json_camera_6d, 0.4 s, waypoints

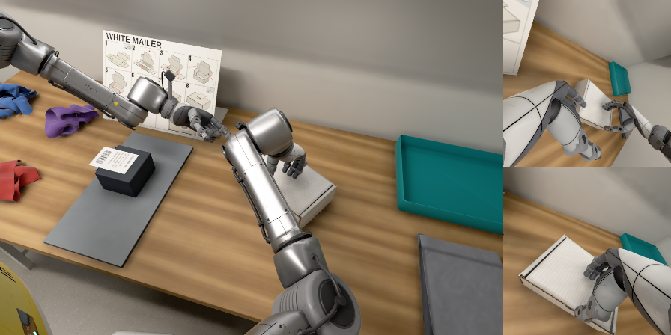R 73 23 831, -15 73 66, 70 -40 59, 62, tips 12 12 134, 25 90 135, 7 90 136, -11 90 131. L -89 -85 842, 64 64 -42, -55 0 -83, 56, tips 10 -1 134, 16 -101 136, 7 -47 80, -11 -43 71. Base. Camera 754, 3 -65 -76
{"right": {"position": [0.073, 0.023, 0.831], "rotation": [-0.697, -0.555, 0.454, 0.701, -0.395, 0.593], "gripper": 0.062, "thumb": [0.012, 0.012, 0.134], "index": [0.025, 0.090, 0.135], "middle": [0.007, 0.090, 0.136], "ring": [-0.011, 0.090, 0.131]}, "left": {"position": [-0.089, -0.085, 0.842], "rotation": [0.532, -0.770, -0.353, -0.551, 0.002, -0.835], "gripper": 0.056, "thumb": [0.010, -0.001, 0.134], "index": [0.016, -0.101, 0.136], "middle": [0.007, -0.047, 0.080], "ring": [-0.011, -0.043, 0.071]}, "base": [0.000, 0.000, 0.000]}

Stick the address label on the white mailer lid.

{"right": {"position": [0.075, -0.042, 0.755], "rotation": [-0.697, -0.555, 0.454, 0.702, -0.396, 0.593], "gripper": 0.062, "thumb": [0.012, 0.012, 0.134], "index": [0.025, 0.089, 0.135], "middle": [0.007, 0.090, 0.136], "ring": [-0.011, 0.090, 0.131]}, "left": {"position": [-0.087, -0.150, 0.766], "rotation": [0.532, -0.770, -0.353, -0.551, 0.002, -0.834], "gripper": 0.056, "thumb": [0.011, -0.002, 0.133], "index": [0.016, -0.100, 0.136], "middle": [0.007, -0.046, 0.080], "ring": [-0.011, -0.044, 0.071]}, "base": [0.000, 0.000, 0.000]}
